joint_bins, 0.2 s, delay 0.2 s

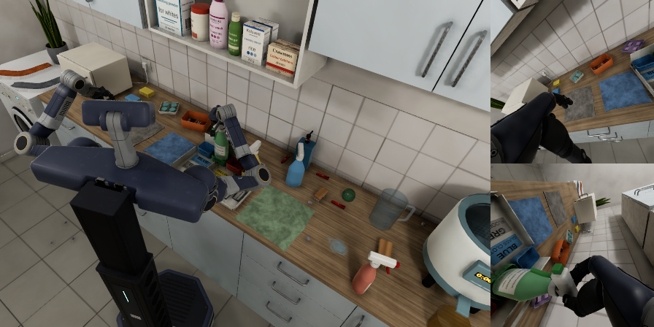R joints 30 72 -54 86 56 -72 -39, 633 -108 263, 56 -20 -80, 35 94 2, 19, tips 15 29 124, 24 63 126, 7 63 125, -11 43 56, -22 42 50. L joints 77 88 -47 100 82 -98 18, 444 381 342, 0 0 -100, -100 0 0, 96, tips 15 12 123, 24 -105 124, 6 -106 125, -10 -40 66, -21 -38 60. Torso joints 635. Base. Camera -545 -487 1197, 70 14 -70, 26 -96 7

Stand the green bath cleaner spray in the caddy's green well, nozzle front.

130 121 125 130 124 133 126 10 128 128 128 128 128 128 128 128 128 128 128 128 128 128 128 128 128 128 128 128 128 128 255 128 128 128 128 128 128 128 128 128 128 128 128 128 128 128 128 128 128 128
